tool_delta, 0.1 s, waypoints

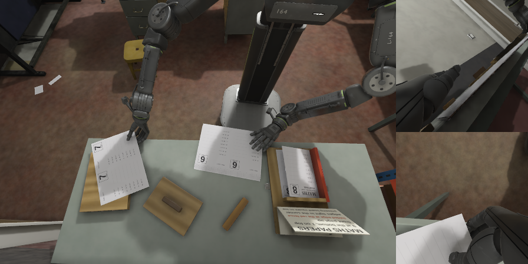R -321 729 305, -63 40 -67, 27 92 29, 12, tips 12 27 105, 17 52 105, 3 51 106, -10 52 102, -23 53 92. L 221 778 288, -52 71 -47, 53 70 47, 25, tips 47 -87 63, 22 -121 81, 4 -129 86, -15 -122 82, -33 -99 76. Base. Camera 1484, -4 91 41, 100 4 0

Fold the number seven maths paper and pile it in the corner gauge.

R500488493529500500488t500508500i500493500m500492500r500493500l500492500 L500500500499500500501t501500500i500500501m500500500r500500500l499496495 B500501500
